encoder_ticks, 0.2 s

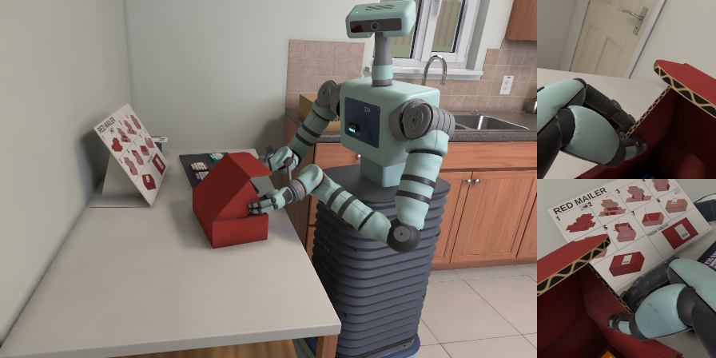R joints 27 23 -44 118 -9 -101 173, 519 -115 912, 86 37 -34, 40 -91 2, 0, tips 13 36 104, 17 48 105, 4 47 105. L joints 26 24 -43 119 -7 -100 173, 518 116 911, 85 -40 -35, -43 -90 -1, 0, tips 15 -32 104, 18 -44 105, 4 -44 105. Torso joints 228. Base. Camera 860 999 1359, -38 -85 -36, -92 39 5
2350,2313,1550,3395,1951,902,4020,0,13,36,104,17,48,105,4,47,105,2348,2326,1554,3405,1971,915,4015,0,15,-32,104,18,-44,105,4,-44,105,228,0,0,2048

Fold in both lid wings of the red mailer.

2352,2321,1550,3398,1959,911,4017,0,13,40,103,17,45,104,4,45,104,2349,2333,1553,3406,1979,925,4012,0,14,-50,97,17,-33,100,4,-37,101,228,0,0,2048
